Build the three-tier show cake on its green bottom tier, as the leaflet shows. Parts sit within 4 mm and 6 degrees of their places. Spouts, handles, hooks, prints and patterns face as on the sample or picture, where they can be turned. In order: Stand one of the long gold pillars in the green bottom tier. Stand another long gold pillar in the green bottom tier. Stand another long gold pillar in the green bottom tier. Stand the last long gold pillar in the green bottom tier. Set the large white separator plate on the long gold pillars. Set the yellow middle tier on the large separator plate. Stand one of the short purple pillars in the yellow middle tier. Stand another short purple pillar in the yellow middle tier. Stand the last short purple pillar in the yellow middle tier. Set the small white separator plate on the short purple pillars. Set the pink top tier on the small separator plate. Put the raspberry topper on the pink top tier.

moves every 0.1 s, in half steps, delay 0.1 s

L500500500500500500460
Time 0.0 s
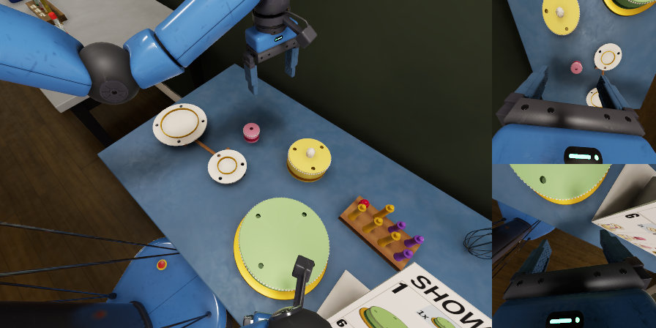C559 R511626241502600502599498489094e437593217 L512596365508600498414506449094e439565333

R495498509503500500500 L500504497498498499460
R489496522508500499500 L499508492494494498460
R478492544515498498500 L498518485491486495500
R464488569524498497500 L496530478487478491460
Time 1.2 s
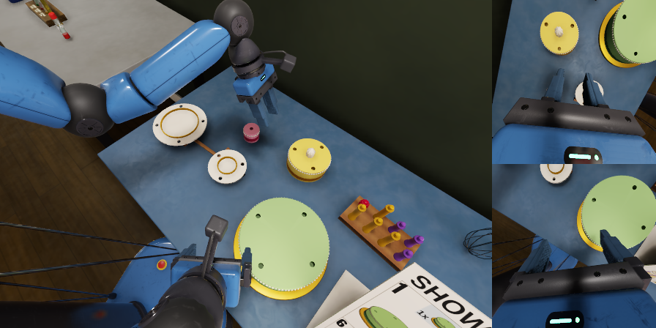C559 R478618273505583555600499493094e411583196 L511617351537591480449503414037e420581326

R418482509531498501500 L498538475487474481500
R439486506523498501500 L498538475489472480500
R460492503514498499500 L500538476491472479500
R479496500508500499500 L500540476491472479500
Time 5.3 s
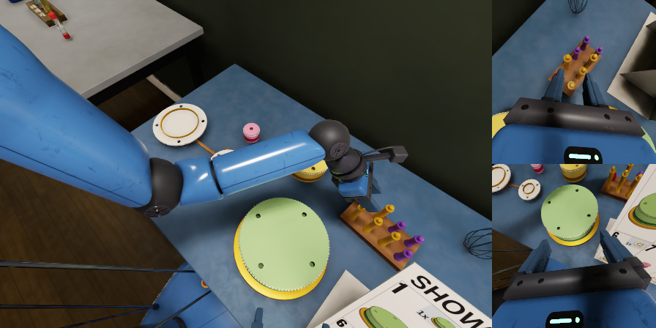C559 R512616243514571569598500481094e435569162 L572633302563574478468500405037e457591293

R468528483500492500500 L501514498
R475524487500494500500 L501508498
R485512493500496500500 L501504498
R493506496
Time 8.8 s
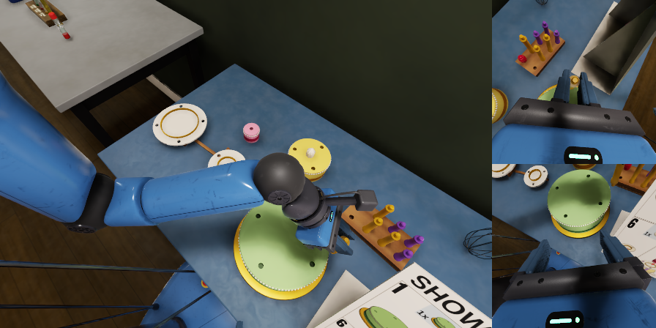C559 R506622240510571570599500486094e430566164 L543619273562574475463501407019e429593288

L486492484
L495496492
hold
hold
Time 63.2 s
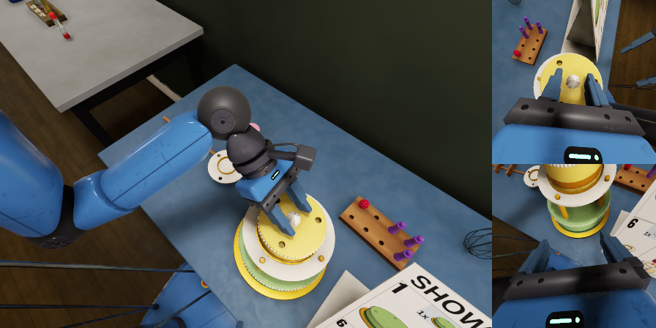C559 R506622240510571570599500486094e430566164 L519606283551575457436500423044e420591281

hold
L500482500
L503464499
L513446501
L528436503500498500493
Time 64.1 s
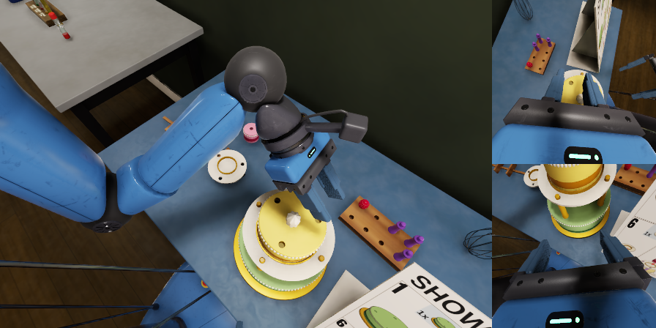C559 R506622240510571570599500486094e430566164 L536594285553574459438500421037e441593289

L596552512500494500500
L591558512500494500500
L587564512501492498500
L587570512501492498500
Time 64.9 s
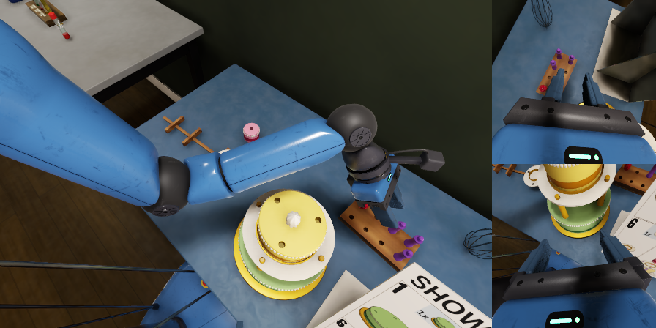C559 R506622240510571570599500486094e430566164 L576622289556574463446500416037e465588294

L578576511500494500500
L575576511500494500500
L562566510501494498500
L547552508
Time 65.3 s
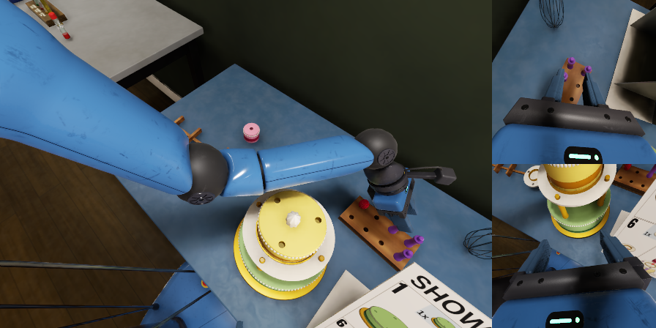C559 R506622240510571570599500486094e430566164 L592638291557574465449499414037e481581296

L527532505
L512518503502498501500
L506508501
L503504499
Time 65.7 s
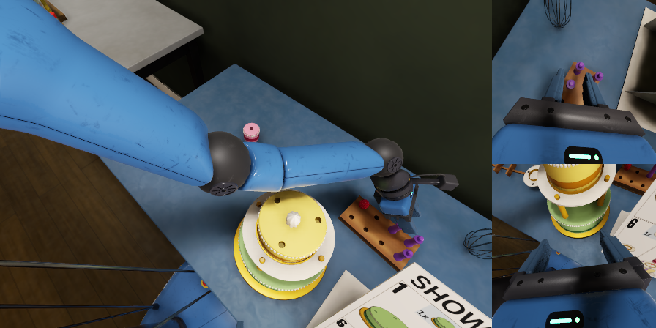C559 R506622240510571570599500486094e430566164 L596643292557575466450500414037e487578297

hold
hold
hold
L499514502
L499530502499498497500
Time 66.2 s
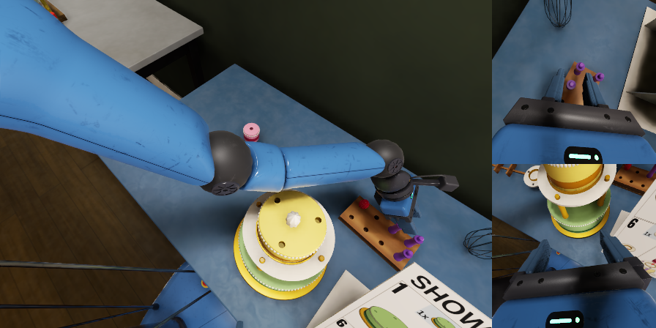C559 R506622240510571570599500486094e430566164 L597643292558575467450500413037e487577297

L499538502
L500540500500500500500
L502530501
L500518500500500500463
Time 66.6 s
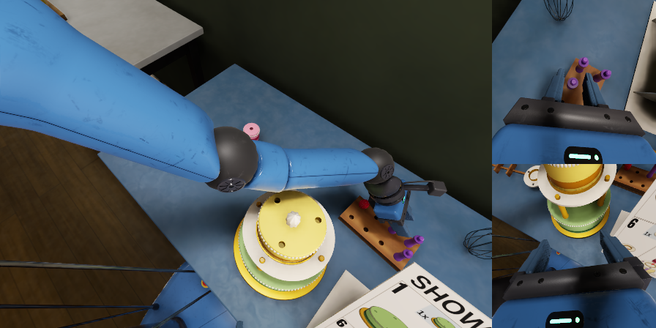C559 R506622240510571570599500486094e430566164 L597651292558574467450500413037e491574298

hold
L500502500
hold
hold
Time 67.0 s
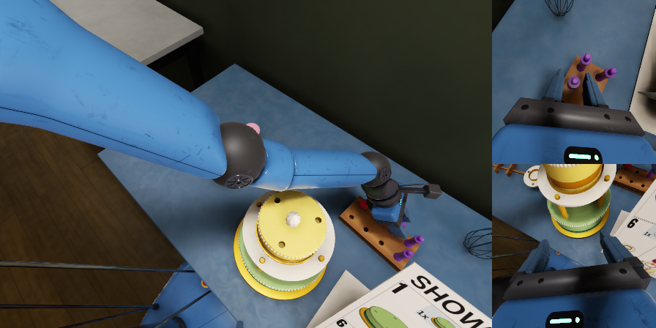C559 R506622240510571570599500486094e430566164 L597653292559574467450500413025e492574298

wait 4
L498502499
hold
hold
L498488499
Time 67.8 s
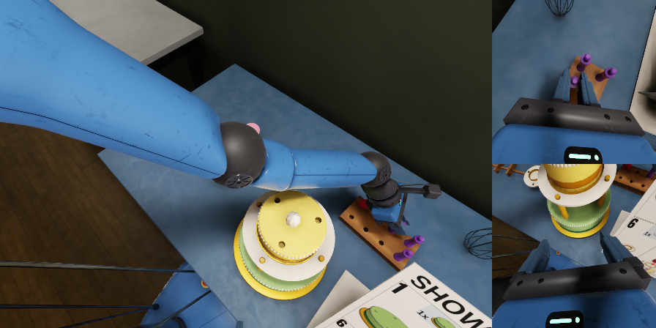C559 R506622240510571570599500486094e430566164 L597653292559574467450500413019e492574298

L496474500
L490458501
L477448500
L456438499500502500500
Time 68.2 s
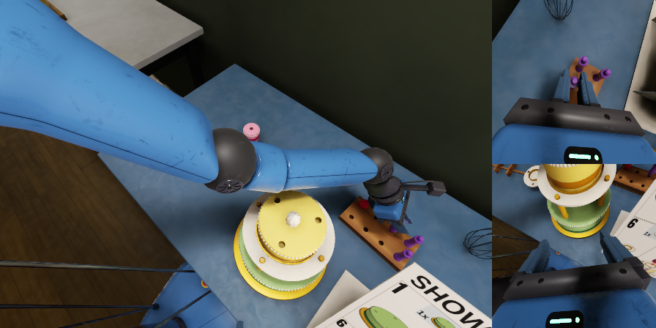C559 R506622240510571570599500486094e430566164 L595647292558574467450500413019e484580297

L438432497
L428428498498502499500
L425428500498504499500
L423430499
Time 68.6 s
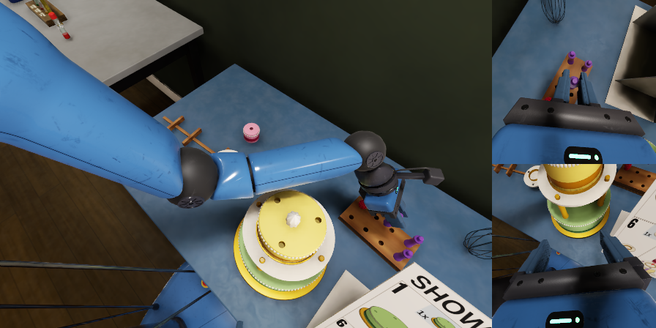C559 R506622240510571570599500486094e430566164 L581631292558574466449500414019e466588294

L422432497
L421432498500502500500
L421432498500504500500
L419434497
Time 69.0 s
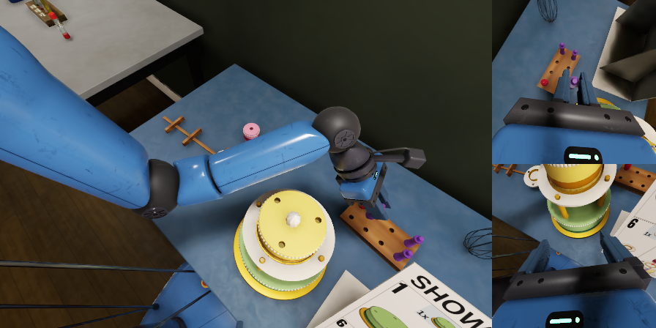C559 R506622240510571570599500486094e430566164 L563616292558574466448501414019e452592292

L418436499
L418436499500504500500
L417436498
L415440497497504501500
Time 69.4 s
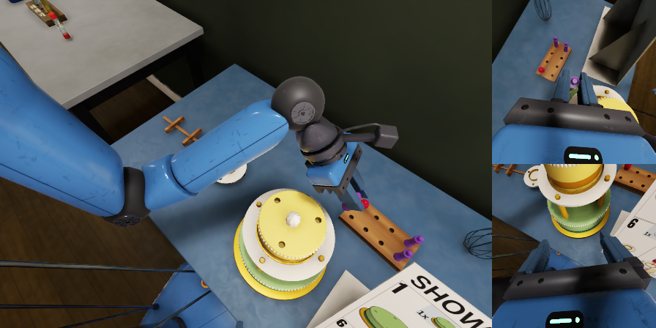C559 R506622240510571570599500486094e430566164 L545602291557574465447501415019e441593289

L417446498
L428460498
L444478499500502500500
L468494499
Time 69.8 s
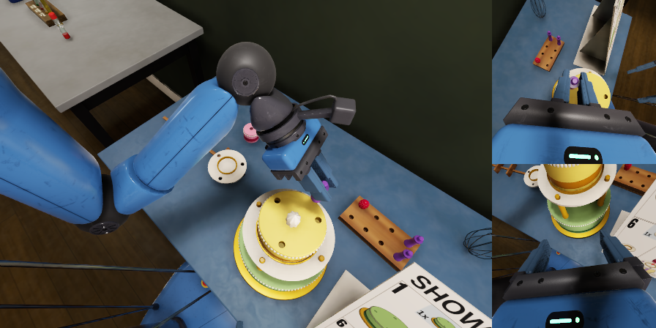C559 R506622240510571570599500486094e430566164 L528592291557574463446500416019e432593286

L486504500500502500500
L496506500
L500506500
hold
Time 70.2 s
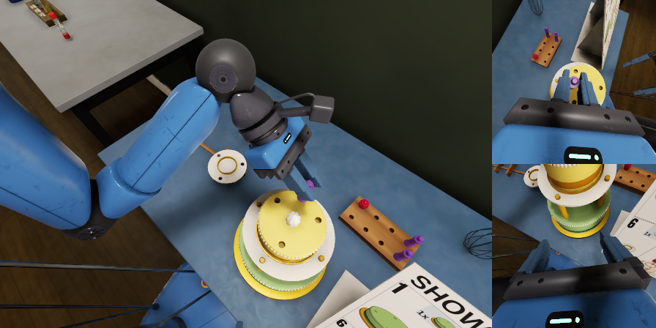C559 R506622240510571570599500486094e430566164 L524592291557574463445500417019e430593285

L500500500
hold
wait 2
L512502489
L524506477
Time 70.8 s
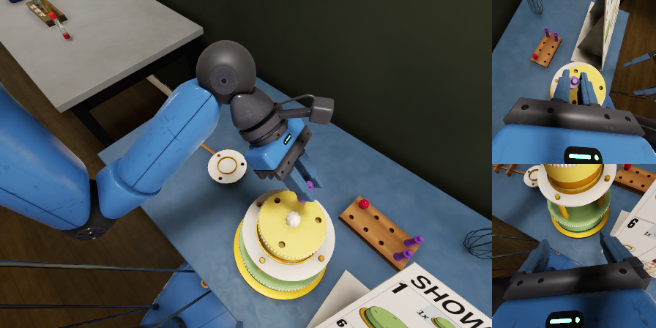C559 R506622240510571570599500486094e430566164 L525592291557574463445500417019e431593285

L532510468
L534514464
L523518474
L509520489500500500500
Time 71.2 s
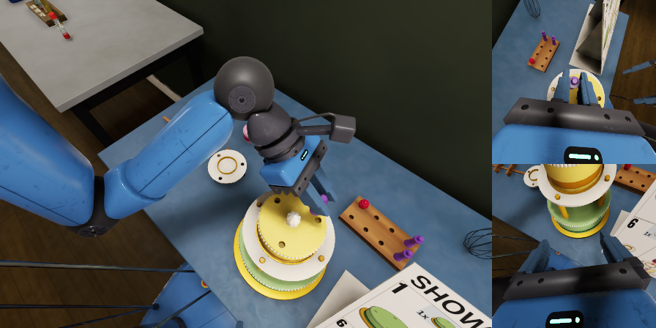C559 R506622240510571570599500486094e430566164 L532595284556574463445500417019e432593286

L502522497
L500520500
hold
hold
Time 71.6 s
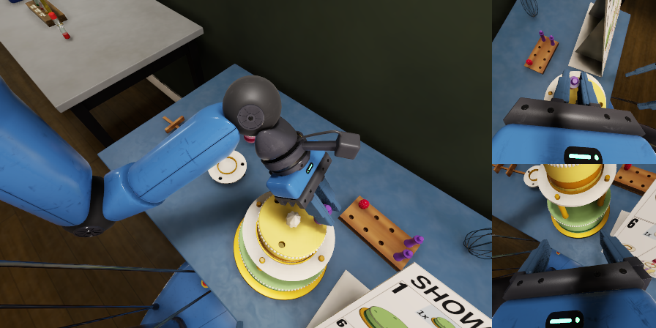C559 R506622240510571570599500486094e430566164 L532599283557573463445501417019e430593286

L500502500
hold
hold
L500506500
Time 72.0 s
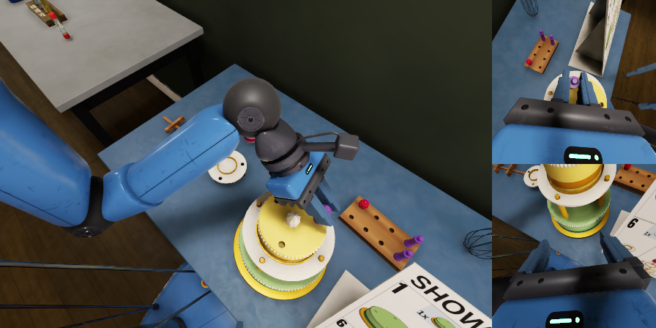C559 R506622240510571570599500486094e430566164 L532599283557574463445500417019e430593286

L500510500
L500514500
L500516500
hold
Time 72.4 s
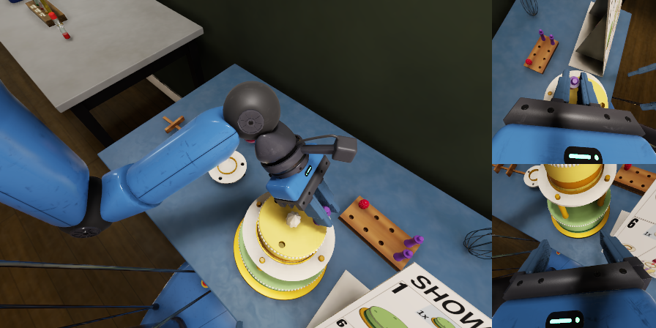C559 R506622240510571570599500486094e430566164 L532601283557573463445501417019e430593286

hold
hold
L499508502501500503518
L497504501
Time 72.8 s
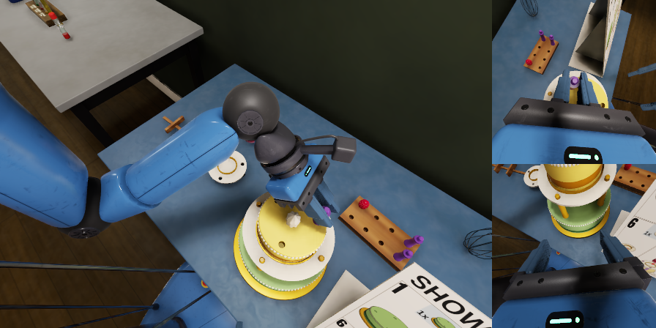C559 R506622240510571570599500486094e430566164 L532601283557573463445501417019e429593286

L497502501501500503500
hold
L500500500
hold
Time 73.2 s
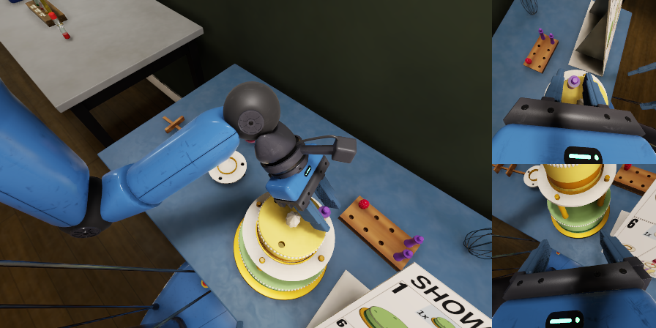C559 R506622240510571570599500486094e430566164 L532601283556574463445500417037e430593286

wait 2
L500484500
L503466499
L510446499500502500500
L523434498
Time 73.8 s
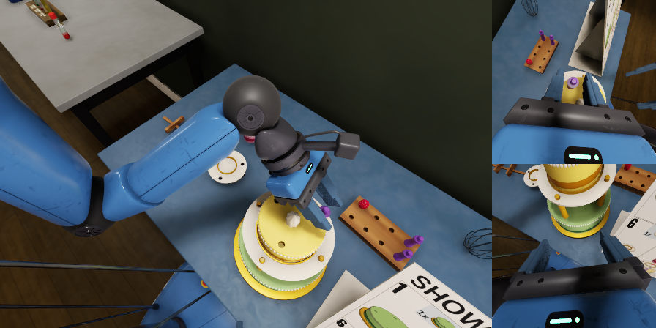C559 R506622240510571570599500486094e430566164 L532596283556574463445500417037e434593287

L541448495498504499500
L557476491498508499500
L575508490498510499500
L585534489498510499500
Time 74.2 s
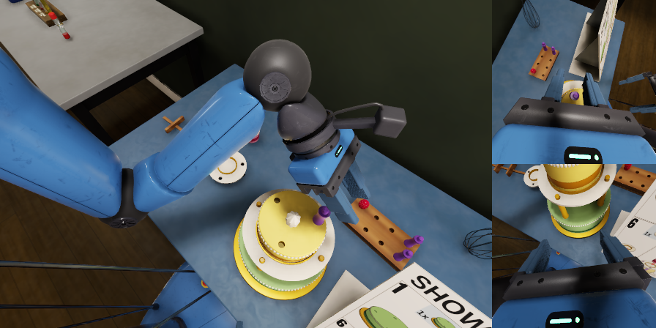C559 R506622240510571570599500486094e430566164 L543588281555573460441500419037e450592291

L586552487498510499500
L580562488499510497500
L576568491499510497500
L575572490499508497500
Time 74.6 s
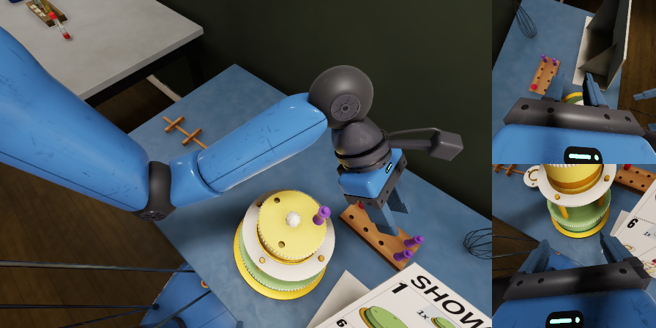C559 R506622240510571570599500486094e430566164 L561599279552573455435500424037e461590292

L572576490499508497500
L569578491499508497500
L566580492501508498500
L565582493501506498500
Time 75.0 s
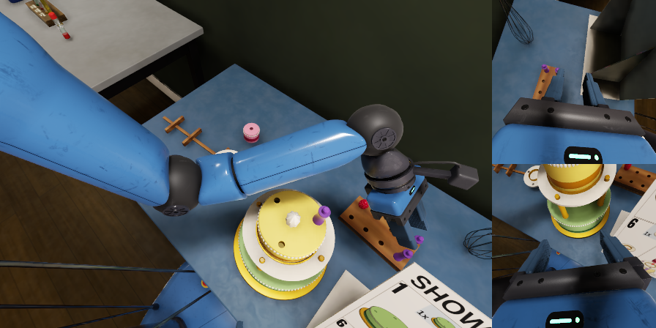C559 R506622240510571570599500486094e430566164 L577616276549571450429500429037e472586293

L564582492498506499500
L556580493498506499500
L545568495501504498500
L530552497501502498500
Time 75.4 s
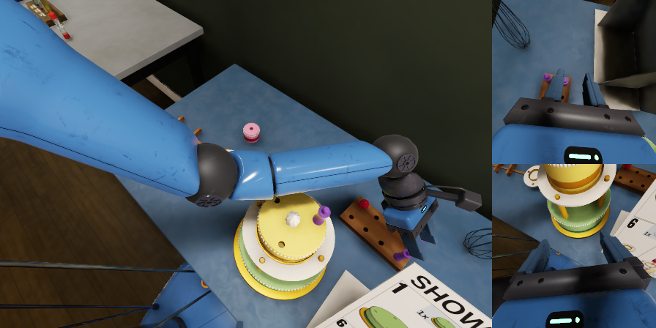C559 R506622240510571570599500486094e430566164 L591633274547571447426499433037e486578295

L514532500501502498500
L504518500
L502508501
L502504501
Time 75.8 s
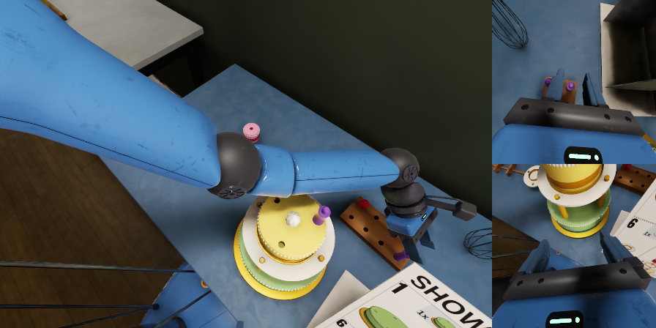C559 R506622240510571570599500486094e430566164 L594640274547571447425500434037e490575295

hold
hold
hold
R500502500 L498504499
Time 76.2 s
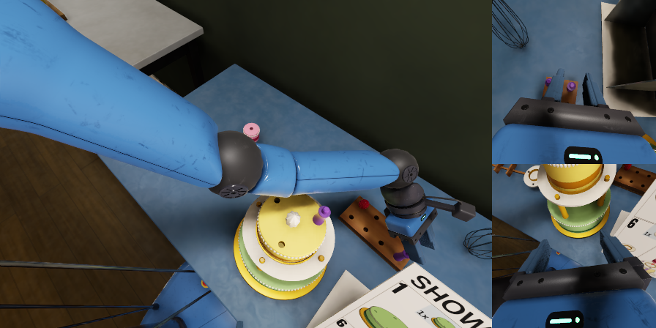C559 R506622240510571570599500486094e430566164 L594640274547571447425500434037e491575295

R500512500e501512498 L498512499e500512500
R500518500e499520497 L500518500e500520500
R500512500e499516497 L500514500e500518500
hold
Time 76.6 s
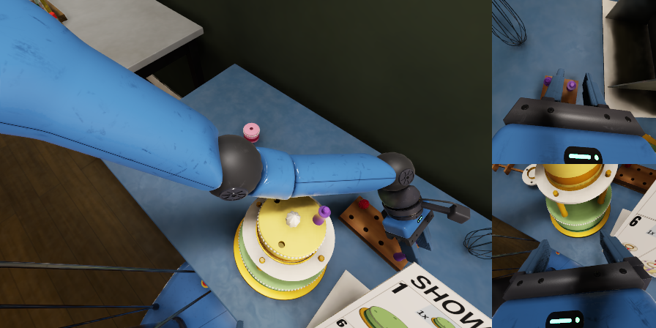C559 R506625240510571570599500486094e430569164 L594643274547571447425500434037e491578295

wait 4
R500500500
hold
hold
L498514499
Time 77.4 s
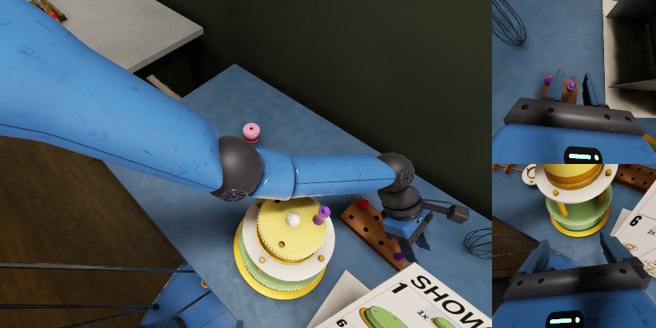C559 R506625240510571570599500486094e430569164 L594643274547571447425500434037e491578295

L498530499499500502500
L498538499
R500500500 L502538501
L499530502
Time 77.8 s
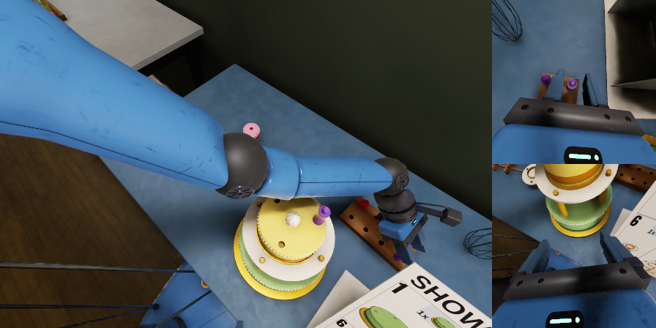C559 R506625240510571570599500486094e430569164 L594650274546571447425499434037e495574296

L499516502500500500463
L500508500
L500502500
hold
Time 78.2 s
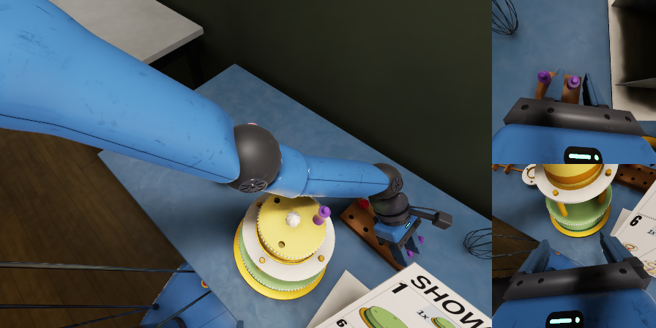C559 R506625240510571570599500486094e430569164 L594653274546571447425499434037e498572296

hold
hold
hold
L500500500
hold
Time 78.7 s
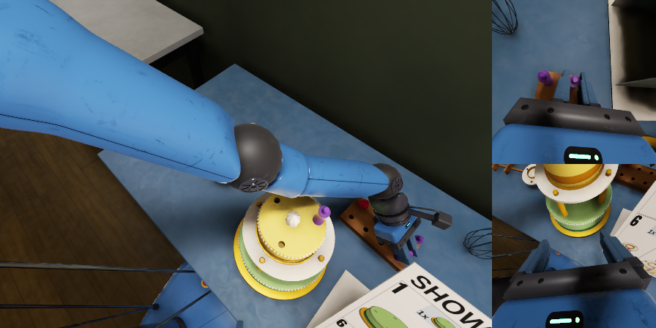C559 R506625240510571570599500486094e430569164 L594653274546571447425499434019e498572296

hold
L500486500
L500468500
L498448499
L494430499
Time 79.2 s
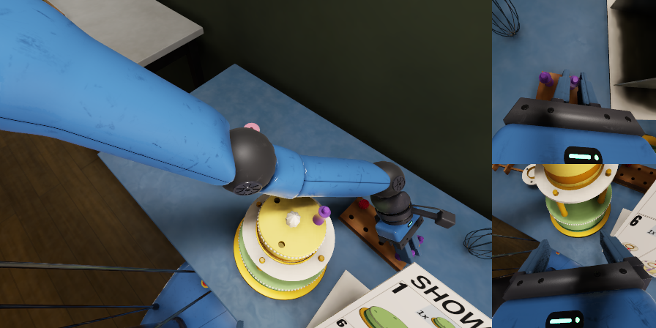C559 R506625240510571570599500486094e430569164 L594649274546571447425499434019e492577295

L480414497
L469402497500502500500
L456400499
L447402498498504499500
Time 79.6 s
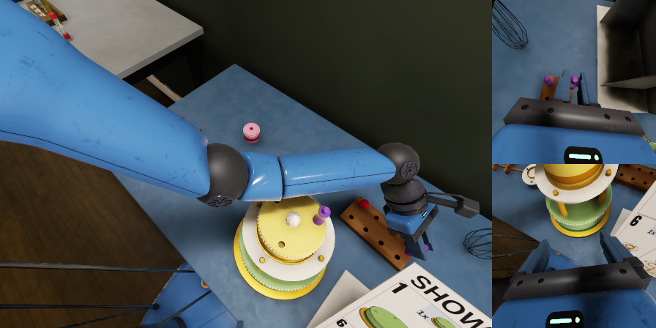C559 R506625240510571570599500486094e430569164 L589629274546571447425500434019e481584294

L438408494
L430414495499504502500
L425420496499506502500
L420424495
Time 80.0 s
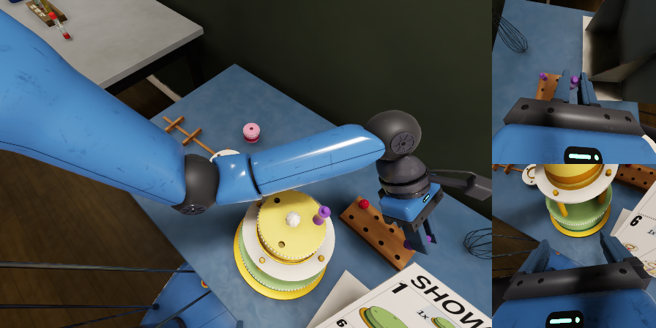C559 R506625240510571570599500486094e430569164 L574609273545571446423500436019e470589293

L417428493497506501500
L413432493497508501500
L410438494500508500500
L405442493500506500500
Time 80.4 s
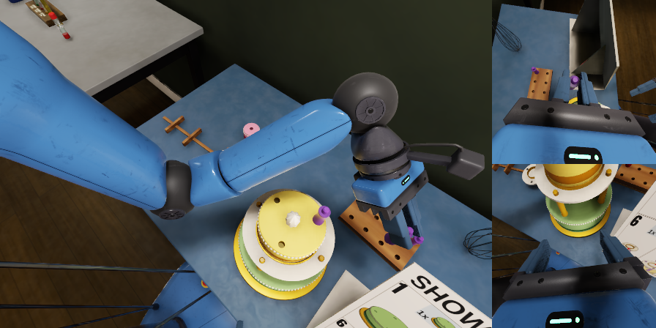C559 R506625240510571570599500486094e430569164 L556594272543571444421500439019e461593292

L401450493499506502500
L398458493499506502500
L398470493499508502500
L401486493499508502500
